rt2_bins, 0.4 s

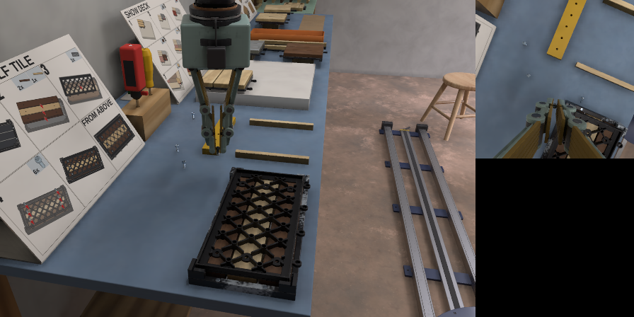R 764 40 59, 2 -1 -100, -97 -26 -1, 7. Camera 563 777 452, 18 -85 -50, -98 -21 -1

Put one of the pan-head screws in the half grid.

0 99 193 124 128 128 128 255
